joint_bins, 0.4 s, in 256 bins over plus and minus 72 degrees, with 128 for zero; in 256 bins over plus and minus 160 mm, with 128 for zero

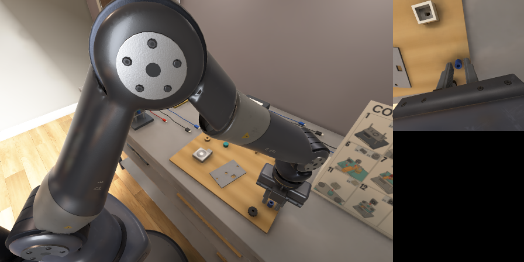R joints 42 42 81 0 57 -42, 422 -328 29, 0 0 -100, 0 -100 0, 25. Torso joints 438. Base. Camera 99 -297 522, 60 44 -67, 59 -81 0

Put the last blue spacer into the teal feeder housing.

128 128 128 128 128 128 16 128 128 128 128
